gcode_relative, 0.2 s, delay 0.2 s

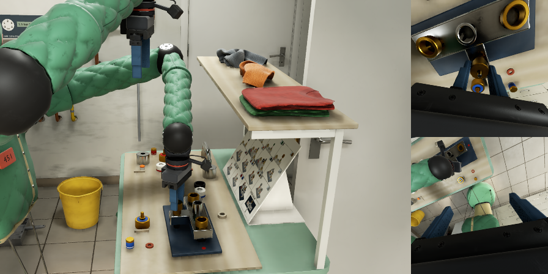R 538 -98 1376, 0 0 -100, 0 -100 0, 110. L 614 40 942, 0 0 -100, -33 -94 0, 33. Camera 712 -1147 1593, -2 94 -35, 100 3 3

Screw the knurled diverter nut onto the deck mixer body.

T1 G91 G1 X0.0 Y0.1 Z0.0
T2 G91 G1 X-0.2 Y0.2 Z-0.3 A0.0 B0.0 C-23.8 S23.8
